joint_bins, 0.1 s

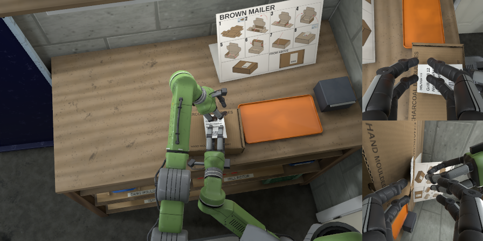R joints -47 -24 38 98 -42 -84 75, 525 -39 956, 94 -26 -24, 27 11 96, 53, tips 18 -34 146, 18 34 147, -18 34 147, -18 -34 147. L joints -13 31 60 15 74 -122 58, 612 -65 967, -5 -53 -85, -100 8 0, 14, tips 19 15 147, 18 -15 147, -18 -15 147, -18 15 147. Torso joints 657. Base. Camera 104 146 2204, 37 -5 -93, -15 -99 -1

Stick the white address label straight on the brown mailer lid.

128 128 128 128 128 128 128 107 128 128 128 128 128 128 128 128 128 128 128 128 128 124 127 130 125 132 124 29 128 128 128 128 128 128 128 128 128 128 128 128 128 128 128 128
